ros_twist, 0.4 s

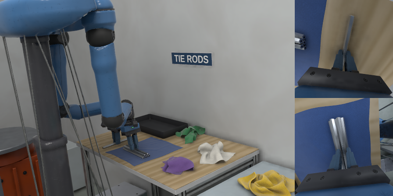R 330 6 898, -1 -18 -98, -100 3 0, 19. L 350 214 873, 0 0 -100, -6 100 0, 13. Base. Camera -632 -1452 1544, 58 78 -22, 79 -61 -9

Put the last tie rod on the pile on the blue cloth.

right_twist: {linear: {x: 0.000, y: 0.000, z: 0.021}, angular: {x: 0.00, y: 0.00, z: 0.00}}
right_gripper: {position: 0.018}
left_twist: {linear: {x: 0.000, y: -0.002, z: 0.026}, angular: {x: 0.00, y: 0.00, z: -0.04}}
left_gripper: {position: 0.000}
cmd_vel: {linear: {x: 0.000, y: 0.000}, angular: {z: 0.000}}
